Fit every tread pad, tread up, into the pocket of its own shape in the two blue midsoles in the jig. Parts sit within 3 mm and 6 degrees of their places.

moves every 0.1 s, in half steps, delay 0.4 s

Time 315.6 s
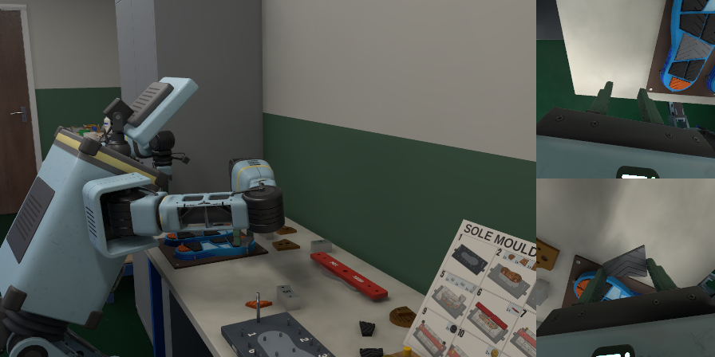C512 R475624627501600500474500403070e498580557 L405615704500600500530500405043e343573747

R458532534501462501500
R481534515501482501500
R493522504
hold
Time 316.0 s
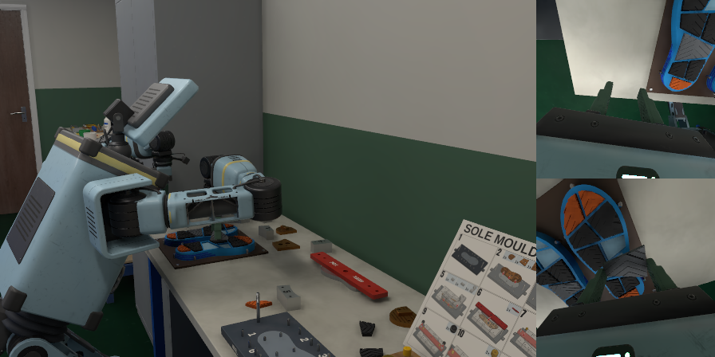C512 R456626641500600499528499404070e496580576 L405615704500600500530500404043e343573747

hold
hold
R503506500
R503510500
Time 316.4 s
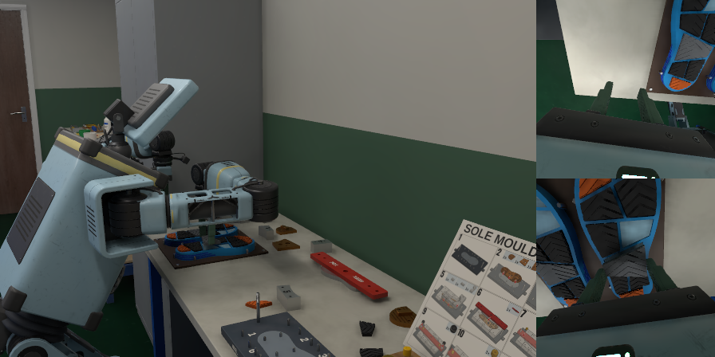C512 R450632646500600500546500411070e494584583 L405615704500600500530500404043e343573747

R501510501
R501508501
R500506500
R500506500
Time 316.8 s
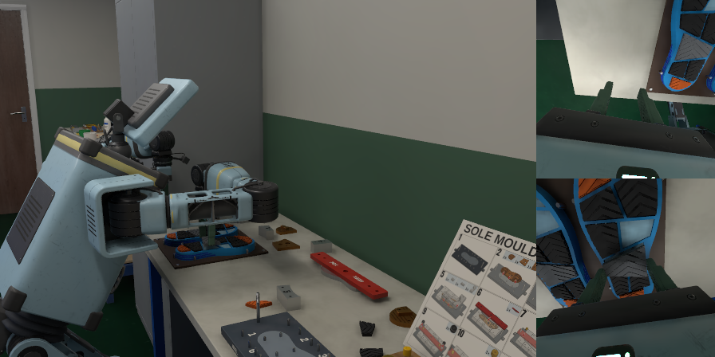C512 R450633646499600500546500411070e494584583 L405615704500600500530500405043e343573747

R500506500
R500504500
R500504500
R500506500500500500510
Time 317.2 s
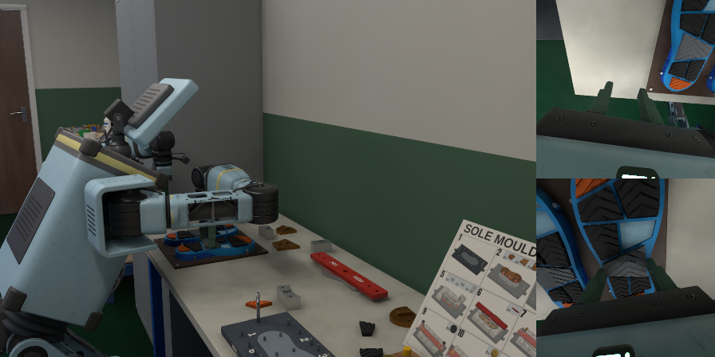C512 R450634646500600500546500411070e494585583 L405615704500600500530500405043e343573747

R500504500500500500507
hold
hold
hold
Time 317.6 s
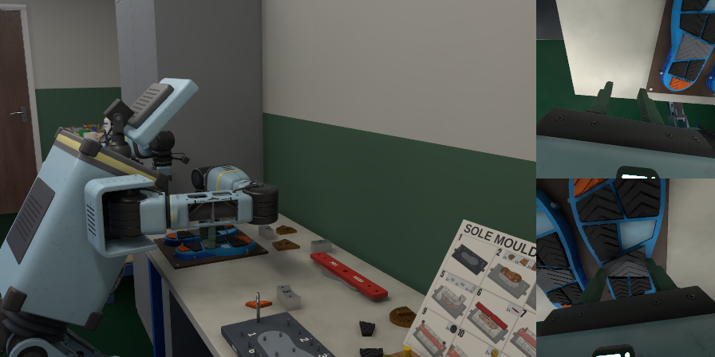C512 R450635646500600500545500411074e494586583 L405615704500600500530500405043e343573747

hold
R501480499
R505460493500500500484
R517450477
R530454453500504500500
